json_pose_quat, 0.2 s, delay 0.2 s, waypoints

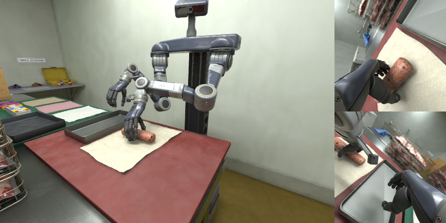R 441 -233 983, 18 3 -98, 97 16 18, 46, tips 15 16 124, 21 77 125, 4 78 125, -12 78 122, -27 80 109. L 532 7 900, -1 34 -94, -100 -3 0, 68, tips 15 -5 125, 21 -89 125, 4 -88 125, -12 -89 121, -28 -90 109. Base. Camera 950 473 1206, -77 -56 -31, -58 81 0
{"right": {"position": [0.441, -0.233, 0.983], "rotation": [0.058, 0.645, 0.759, 0.068], "gripper": 0.046, "thumb": [0.015, 0.016, 0.124], "index": [0.021, 0.077, 0.125], "middle": [0.004, 0.078, 0.125], "ring": [-0.012, 0.078, 0.122], "little": [-0.027, 0.080, 0.109]}, "left": {"position": [0.532, 0.007, 0.900], "rotation": [0.121, -0.707, 0.686, 0.121], "gripper": 0.068, "thumb": [0.015, -0.005, 0.125], "index": [0.021, -0.089, 0.125], "middle": [0.004, -0.088, 0.125], "ring": [-0.012, -0.089, 0.121], "little": [-0.028, -0.090, 0.109]}, "base": [0.000, 0.000, 0.000]}

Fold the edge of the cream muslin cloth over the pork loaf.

{"right": {"position": [0.441, -0.232, 0.983], "little": [-0.028, 0.080, 0.109]}, "left": {"position": [0.532, 0.007, 0.901], "rotation": [0.116, -0.705, 0.689, 0.122], "ring": [-0.012, -0.088, 0.121], "little": [-0.027, -0.089, 0.110]}}
